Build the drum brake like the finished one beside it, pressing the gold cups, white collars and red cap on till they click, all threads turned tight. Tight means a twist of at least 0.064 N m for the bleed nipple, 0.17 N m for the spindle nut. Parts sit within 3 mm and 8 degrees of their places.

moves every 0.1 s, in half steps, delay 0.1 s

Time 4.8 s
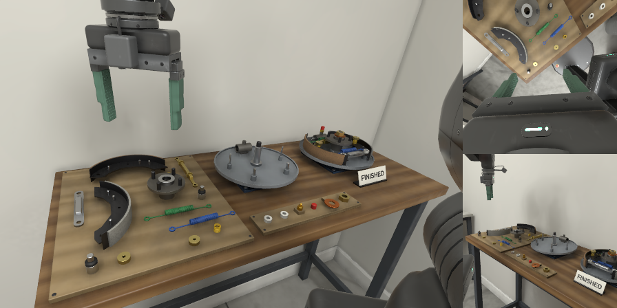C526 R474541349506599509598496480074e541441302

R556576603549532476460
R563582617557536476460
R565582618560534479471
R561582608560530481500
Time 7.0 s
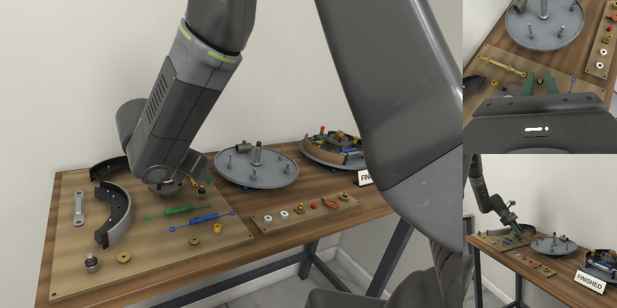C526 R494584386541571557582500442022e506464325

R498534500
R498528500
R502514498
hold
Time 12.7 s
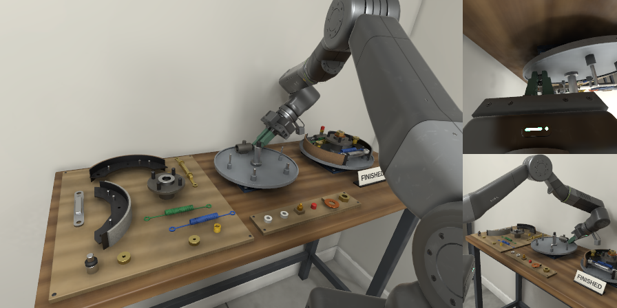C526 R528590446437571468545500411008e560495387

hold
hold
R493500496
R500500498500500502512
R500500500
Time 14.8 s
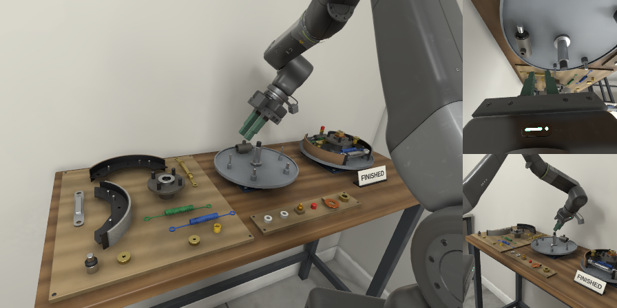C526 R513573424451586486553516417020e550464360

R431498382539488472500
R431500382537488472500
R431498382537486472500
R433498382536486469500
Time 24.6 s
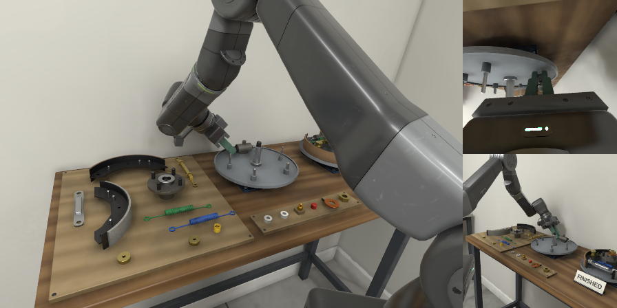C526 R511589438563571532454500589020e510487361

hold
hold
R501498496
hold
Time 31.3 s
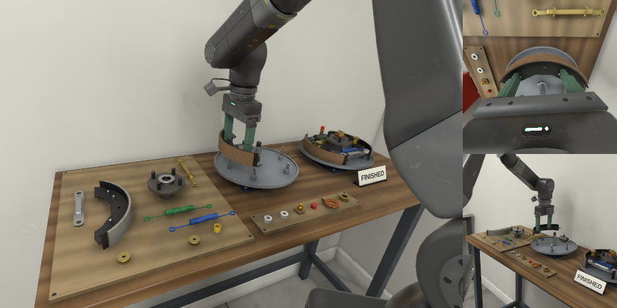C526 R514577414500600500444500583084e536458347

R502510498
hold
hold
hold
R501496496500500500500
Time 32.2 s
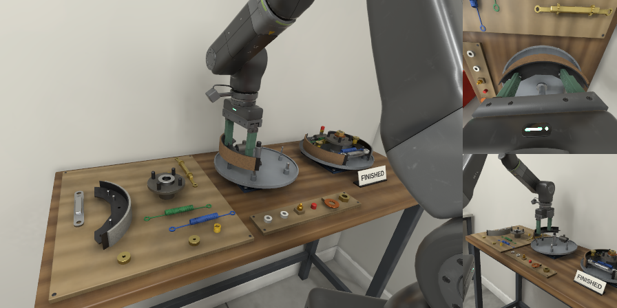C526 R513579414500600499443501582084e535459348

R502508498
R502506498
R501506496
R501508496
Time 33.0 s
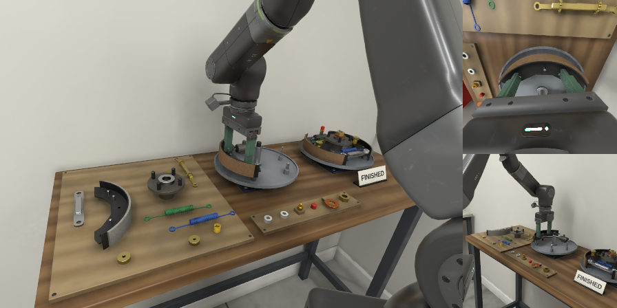C526 R513584414500600499443501582084e534461350

R500508498
R500506498
R500506498
R502508498
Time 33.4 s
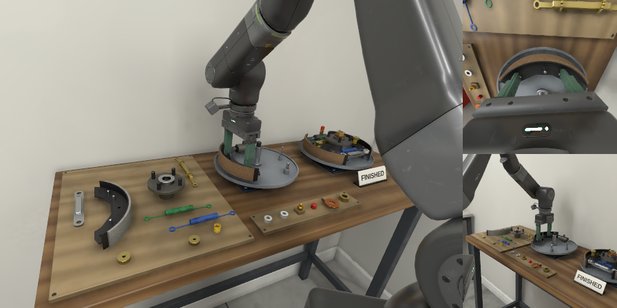C526 R513586414500600499443501582084e533462352

R502506498
hold
R501498496
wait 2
R502500498500500500510
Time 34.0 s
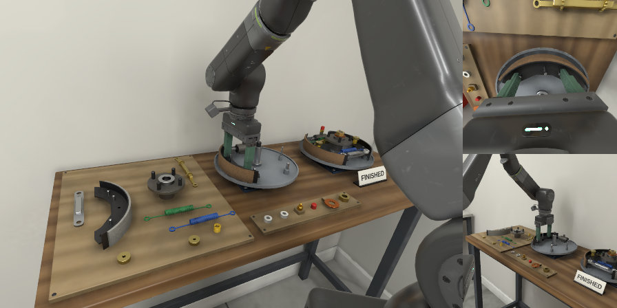C526 R513587414500600499443501582084e533463352

R502500498500500500507
hold
hold
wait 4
R501486496
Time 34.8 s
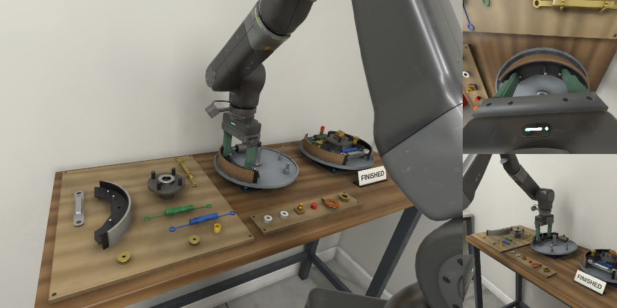C526 R513587414500600499443501582091e533463352

R497472493500504500500
R483454484500516500500
R466446470500532500500
R442460448500552500500
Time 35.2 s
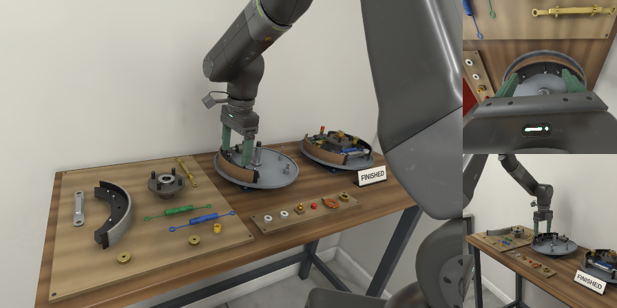C526 R507578409500600499459500591091e533459346

R423482431500568500460
R411496422500578500460
R408498417500582500460
R408498417500584500500
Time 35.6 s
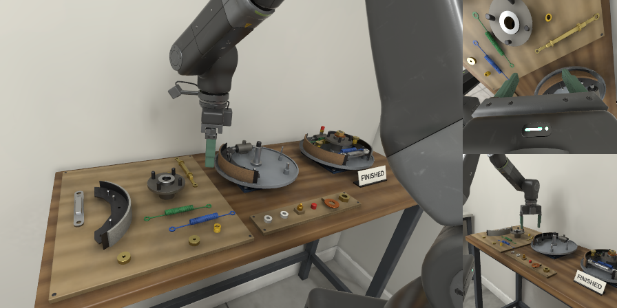C526 R490577395500600500509500600083e526456336

R408498417500584502460
R408498417500584502460
R410500420500584502465
R415506425498578502500
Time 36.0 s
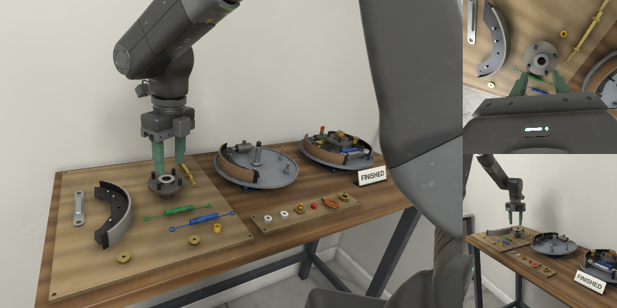C526 R467577375500600501572500570019e517457326

R425514434498568502500
R447532453500550500500
R469544472500530500500
R486538489500514502500
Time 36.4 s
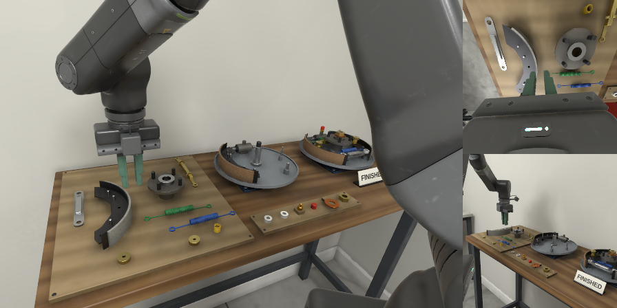C526 R456583366501600500590499544016e508461322

R497524497
R502510498
hold
hold
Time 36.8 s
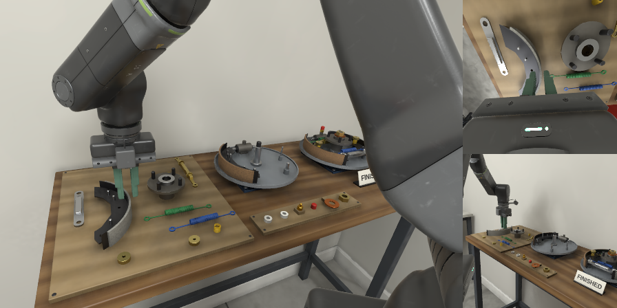C526 R456587366500600500591500542016e506463323

hold
R502518500
R504536501500500498500
R502530500
R500514498
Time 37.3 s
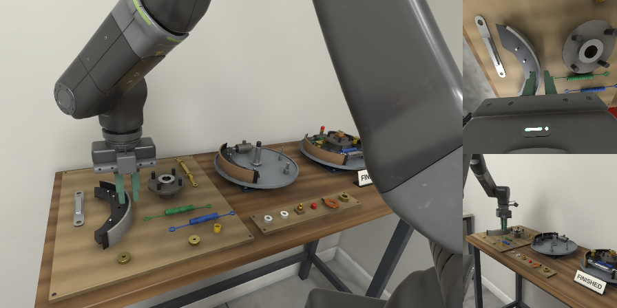C526 R456592366501600500591499542016e504466324

hold
hold
R502498500500500502484
hold
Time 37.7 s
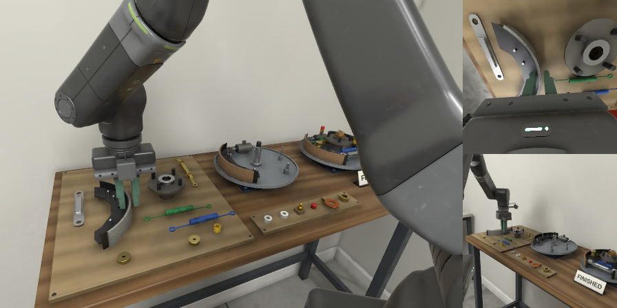C526 R456593366500600500591499542016e503466324

R502498500500500500500
hold
hold
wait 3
R502484498
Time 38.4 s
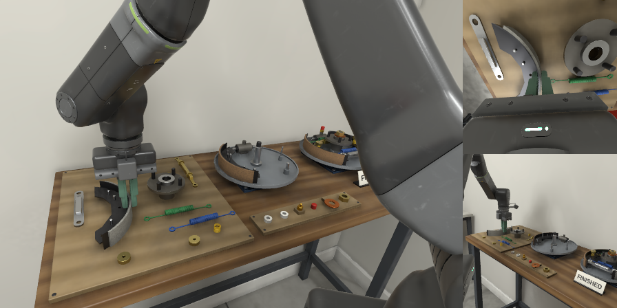C526 R456593366500600500591500542007e503466325

R508466502
R527436516
R550408534
R577396557
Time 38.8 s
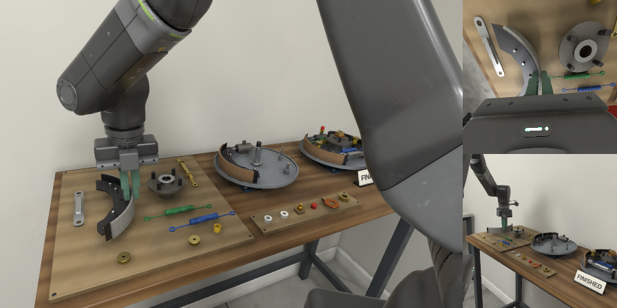C526 R460583369500600500591500542007e512459323

R598402572
R609428580500498500500
R613456581
R614480584
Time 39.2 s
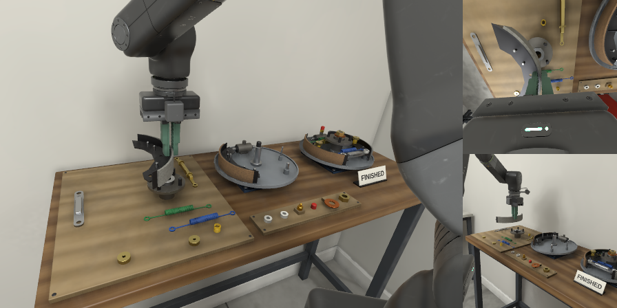C526 R481565384500600500590500543007e529451327

R614494584
R615498582500498500500
R615498582
R615498582
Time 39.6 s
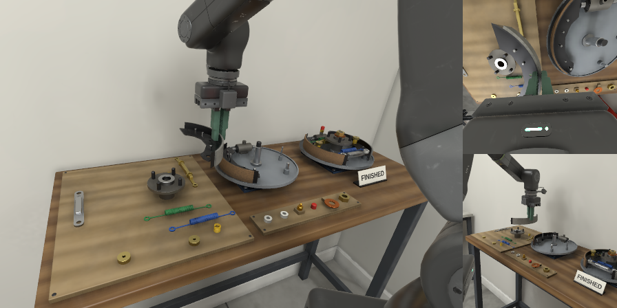C526 R506564402500600500590500544007e539451336

R614500584
R614500584
R613500581502498500500
R611510579
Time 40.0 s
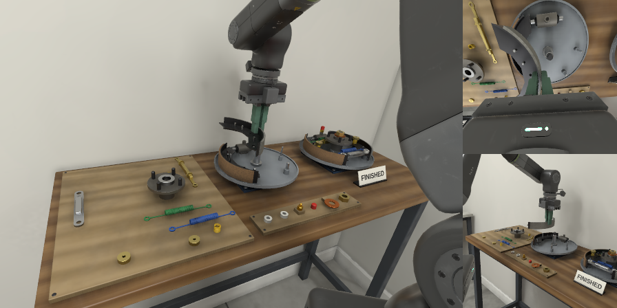C526 R531564421500600500590500544007e548454347

R604524575
R579546557
R553558537
R527548518
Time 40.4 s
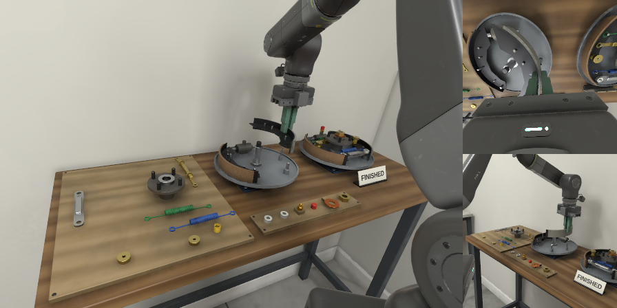C526 R551572435500600500589500545007e554462359

R509528504
hold
hold
hold
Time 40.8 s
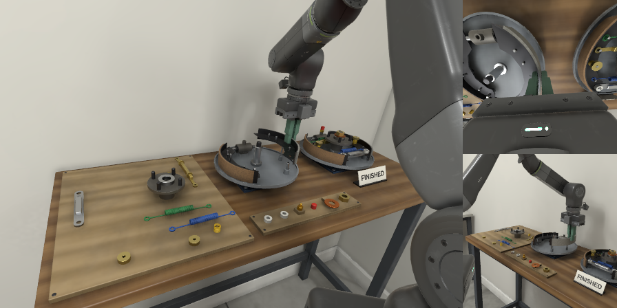C526 R553577436500600500589500545007e554463361

R500498498
hold
hold
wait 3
R498498498498500502500
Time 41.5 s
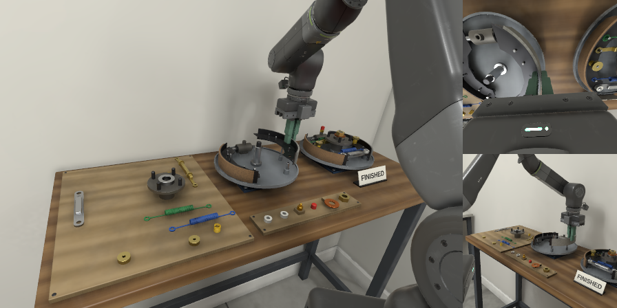C526 R553578436500600500589500545007e554464361

R498500498
R500502498498500502500
R502504498
R502506498
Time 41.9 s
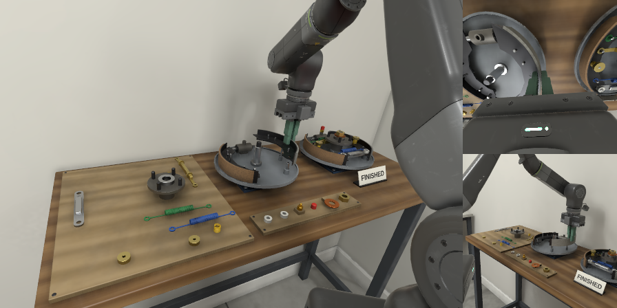C526 R552579436499600499589501545007e554465363

R501508496
R501508496
R500508498
R500508498
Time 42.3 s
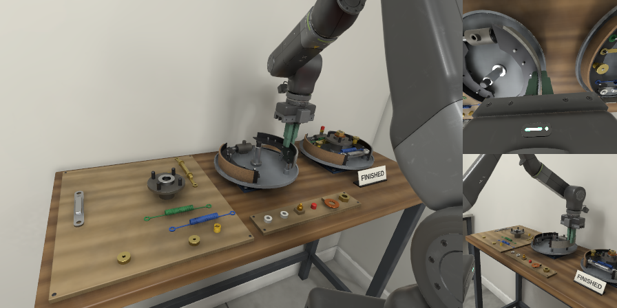C526 R552581436499600499589501545007e553466364

R500508498
R500506498
R500506498
R503508497
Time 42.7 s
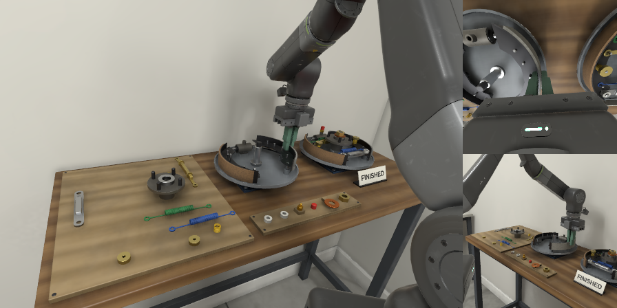C526 R552584436499600499589501545007e553467365

R503508497
R500506498
R500508498
R500508498
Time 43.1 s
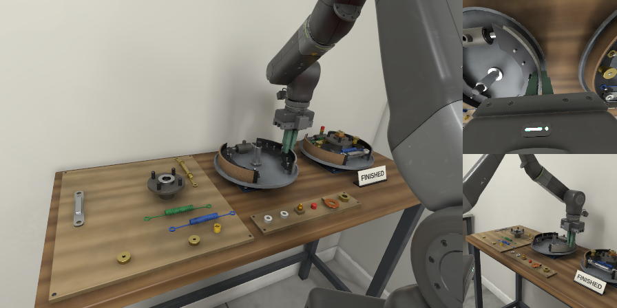C526 R552586436499600499589501545007e553468366

R500504498
hold
hold
R500496498
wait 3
R500498498500500500510
R500498498500500500507
hold
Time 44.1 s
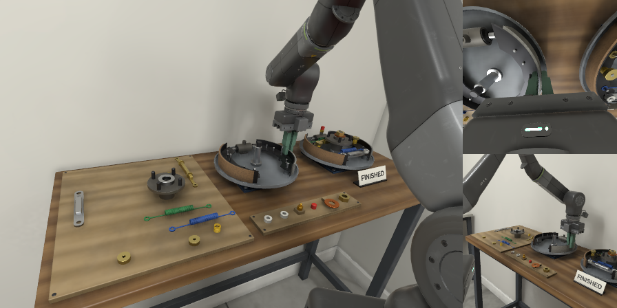C526 R552587436499600499589501545007e553468366

hold
hold
hold
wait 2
R500486498
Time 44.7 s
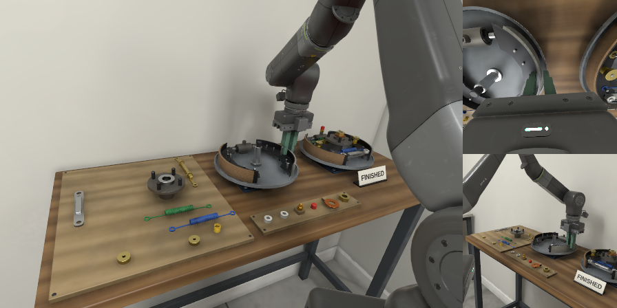C526 R552587436499600499589501545014e553468366

R499470496
R494442490
R482422481
R454422457
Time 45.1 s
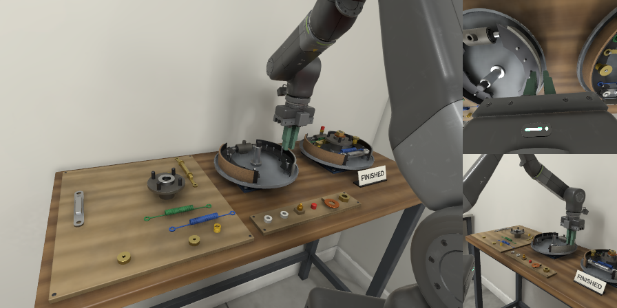C526 R552579436500600499589501545014e553463360

R437446434500500500540
R420476420500502500540
R410492410500502500540
R404498406500500500540
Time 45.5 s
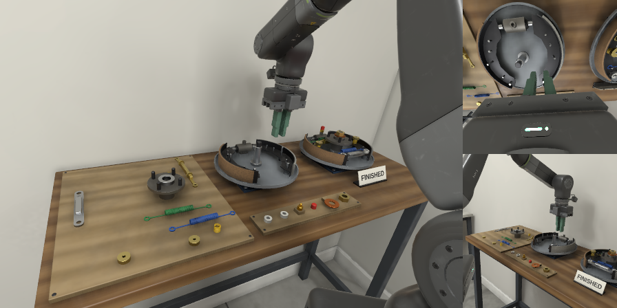C526 R536569421500600499590501544014e547454346

R405498404500500502540
R405500404500502502538
R405502404
R405518404
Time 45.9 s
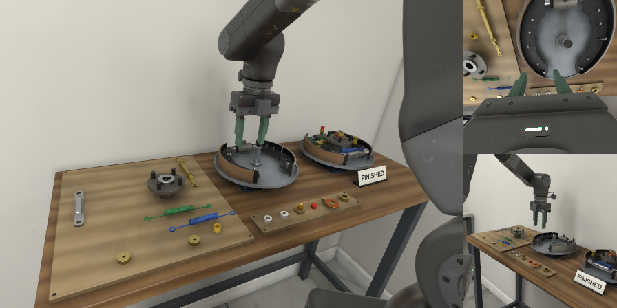C526 R514569400500600500590500544054e539450334

R406536407
R406558407500502500500
R410572410
R423576423
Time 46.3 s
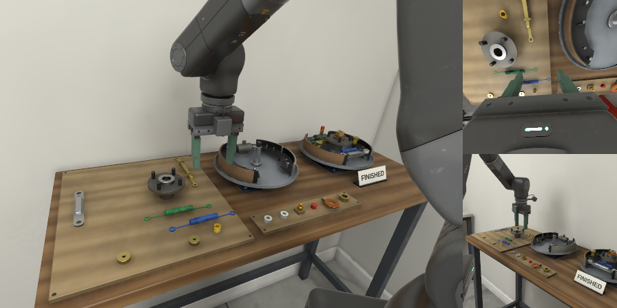C526 R490581378501600500590499543071e526453328

R441568443
R467548466
R487528485
hold
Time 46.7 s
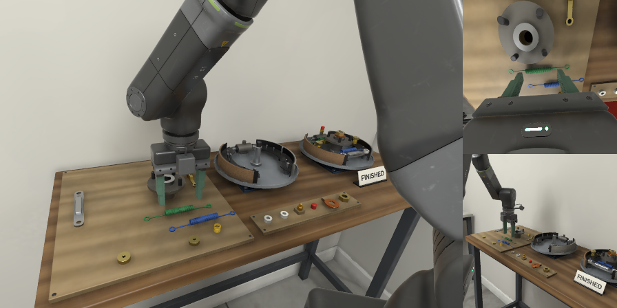C526 R482592369500600500590500543071e516458327

hold
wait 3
R502500500
hold
hold
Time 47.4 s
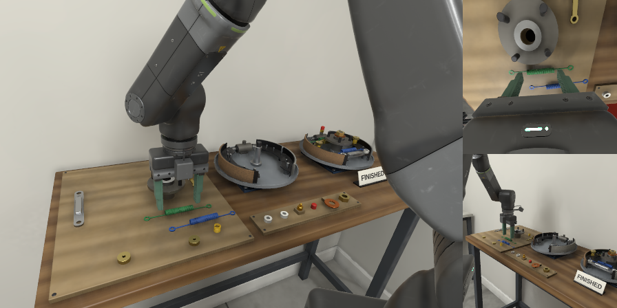C526 R482592370500600500590500543071e516458328

R502498500
hold
R502502500
R502514498
R502526498
R502522498
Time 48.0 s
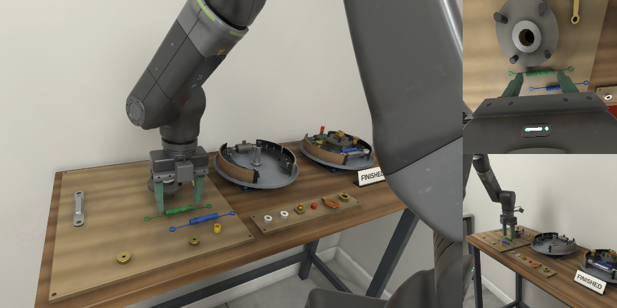C526 R482596370500600500590500543071e514460329

R502512500
hold
hold
R500498498500500500460
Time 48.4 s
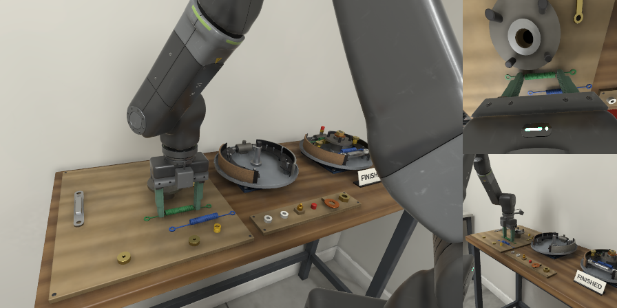C526 R482597370500600500590500543071e513461330

R500500498500500500460
R502500498500500500460
hold
R502498500500500500460
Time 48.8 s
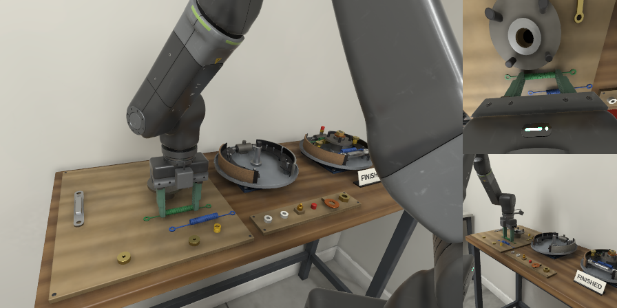C526 R482597370500600500590500543063e513461330

R500498500500500500490
R500498500500500500490
R502498498500500500490
hold
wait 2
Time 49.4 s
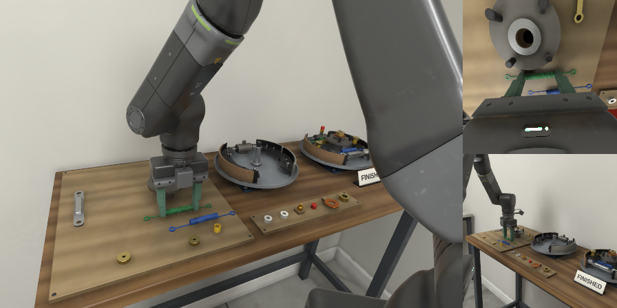C526 R482597370500600500590500543063e513461330

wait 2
R502488500
R503472503
R512446519
R524422538
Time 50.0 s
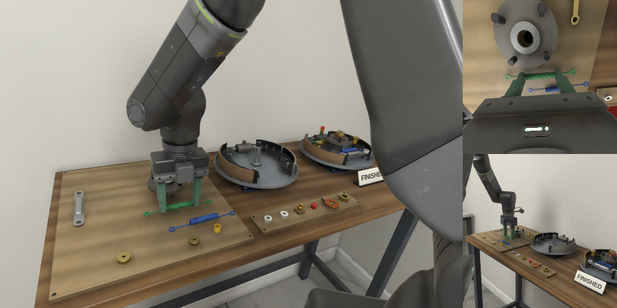C526 R483591371500600500590500543063e517458328

R543410565
R555410591500498500500
R562426605
R566446607
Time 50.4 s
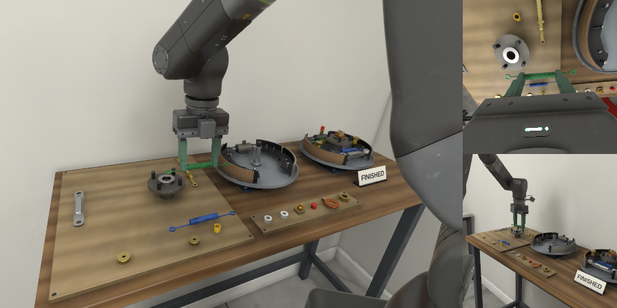C526 R494573390500600499590501544063e530452331

R567470610
R567488610502498498500
R565500609
R566504607
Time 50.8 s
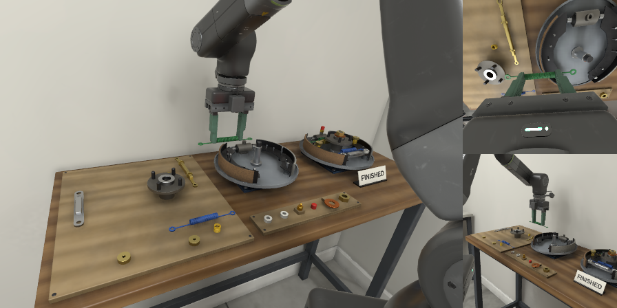C526 R508569414500600500590500545063e536456344

R563516601500498500500
R558532589
R540548567
R526554541
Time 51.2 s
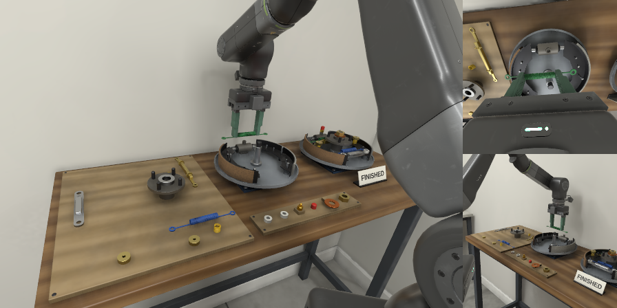C526 R520576434500600499589500545063e538466359

R513540515
R506522501502500500500
hold
R500500498
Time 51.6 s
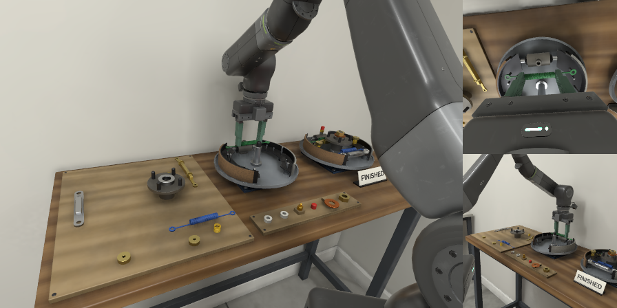C526 R522582436500600500589500545063e538469363

hold
hold
hold
hold
R501498496
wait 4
R502500498
R502504498
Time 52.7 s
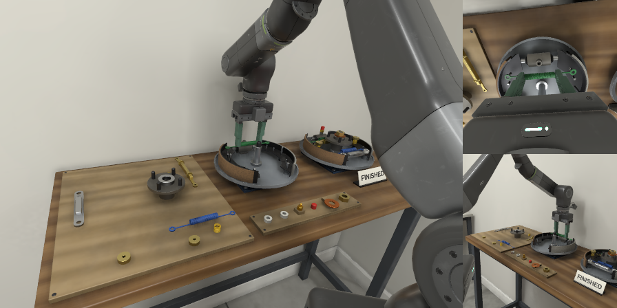C526 R522582436500600500589500545063e538470363

R501508496
R501508496
R500508498
R502510498
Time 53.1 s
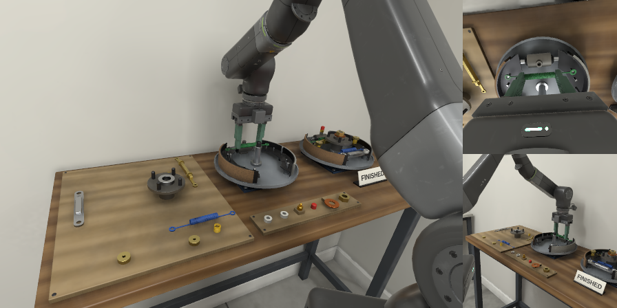C526 R522584436500600500589500545063e537470363

R502510498
R502508498
R500504498
hold
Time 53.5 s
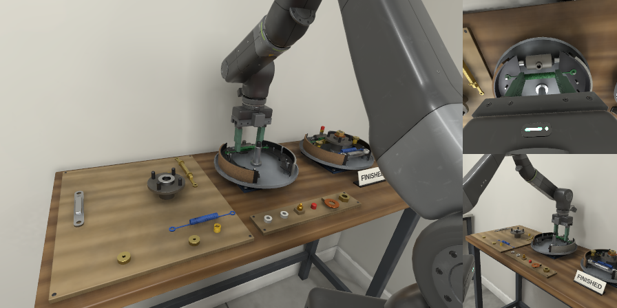C526 R522587436500600500589500545063e537471364

hold
R502498498502500500510
R502498498502500500506
R503498497500500500500
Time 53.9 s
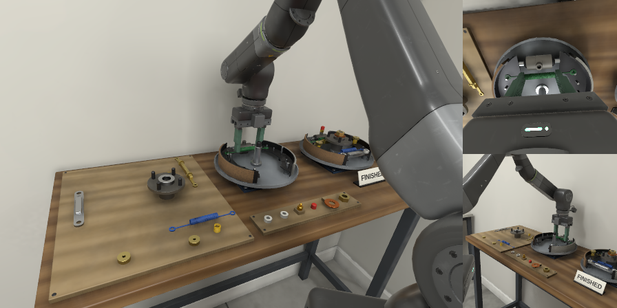C526 R522587436500600500589500545063e537471364

hold
hold
hold
R500486498
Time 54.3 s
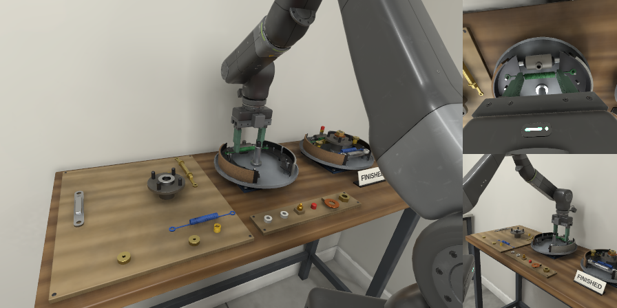C526 R522586436500600500589500545069e537471364

R497472495500502500500
R488448491500514500500
R475434484500528500540
R452444475500548500540
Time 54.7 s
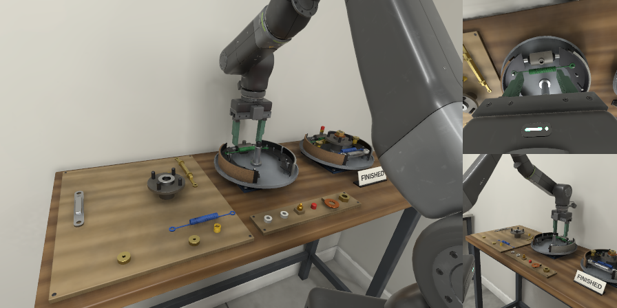C526 R519577434500600500594500535069e537467359

R434466466500568500540
R425484460500578500540
R422496457500582502533
R419506459500584502500
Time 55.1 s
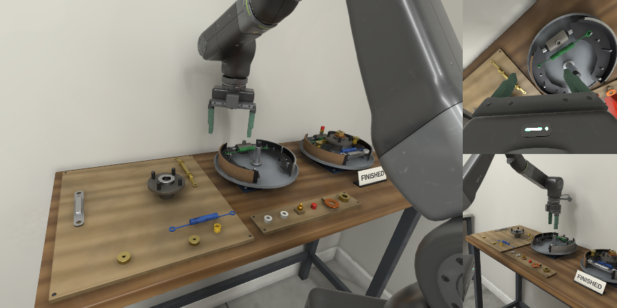C526 R502572427500600500598500480110e531465353

R421518459500584500500
R421540459500582500500
R425558460500578502500
R438564467500566502500
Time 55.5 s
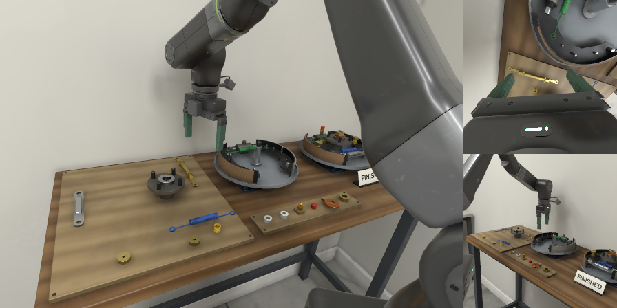C526 R485581418500600500568500427110e520469351

R454560475500550500500
R475542484500530500500
R490522491502512502500
R499506496502504502500
